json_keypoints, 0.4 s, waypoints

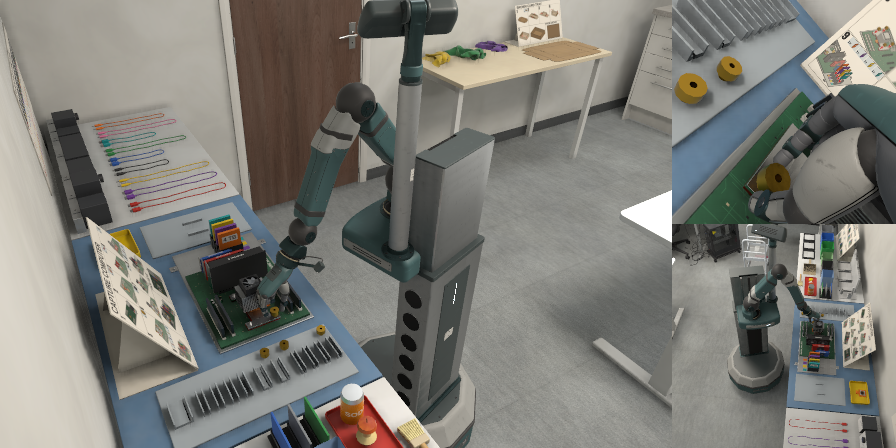R 116 475 48, 0 0 -100, 15 99 0, 15, tips 17 26 125, 15 68 125, 7 44 70. Base. Camera -748 1117 1064, 58 -59 -57, -72 -70 -1
{"arm": {"points": [116.4, 474.7, 168.0, 113.6, 457.7, 48.0, 118.9, 492.3, 48.1], "thumb": [16.9, 25.6, 124.6], "index": [15.2, 67.5, 125.3], "middle": [6.8, 43.7, 70.0]}, "base": [0.0, 0.0, 0.000]}

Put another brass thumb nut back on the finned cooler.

{"arm": {"points": [116.7, 474.8, 174.9, 113.3, 454.1, 54.8, 119.7, 496.3, 54.9], "thumb": [15.2, 20.4, 124.5], "index": [15.4, 72.8, 125.4], "middle": [6.1, 43.6, 73.6]}}
